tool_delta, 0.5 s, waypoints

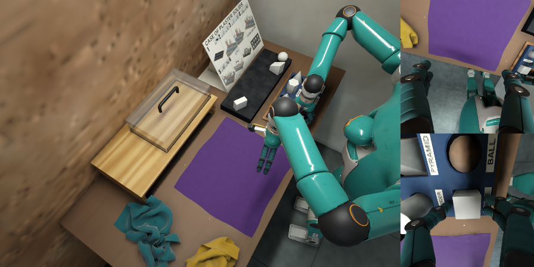R 417 1068 708, 0 100 -2, 85 -1 -53, 60, tips 0 -39 145, 12 38 146, -12 38 147. L 200 824 419, 0 100 0, 35 0 94, 126, tips 0 75 145, 12 -74 147, -12 -74 147. Base. Camera 1121, -3 86 51, 100 4 0

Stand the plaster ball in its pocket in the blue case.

R500500475500500501502t500499500i500502500m500502500 L499500500500500501500 B500500500
